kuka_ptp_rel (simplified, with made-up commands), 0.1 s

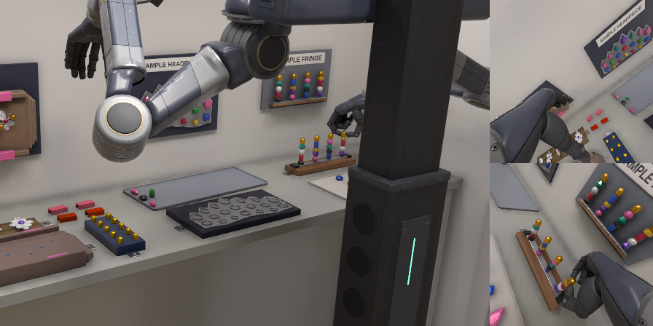R joints 89 65 -93 84 93 -55 -47, 459 -404 901, 3 2 -100, 83 55 4, 5, tips 18 32 107, 18 61 108, 6 43 74, -10 41 66, -21 39 60. L joints 91 69 -43 116 79 -104 10, 354 401 1149, 0 0 -100, -100 0 0, 96, tips 15 12 123, 21 -106 124, 4 -106 125, -13 -107 122, -28 -104 102. Torso joints 626. Base. Camera -941 947 1434, 77 -55 -31, -57 -82 6

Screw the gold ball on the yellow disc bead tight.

R: PTP_REL {A1 -3.97, A2 0.60, A3 2.05, A4 -5.70, A5 3.63, A6 -6.76, A7 -10.41}
R: GRIP(2.3)
R: SET_thumb({thumb_x -0.1, thumb_y 2.1, thumb_z 0.1})
R: SET_index({index_x 0.1, index_y 3.4, index_z -0.5})
L: PTP_REL {A1 0.03, A2 0.01, A3 0.04, A4 0.01, A5 0.05, A6 -0.02, A7 0.00}
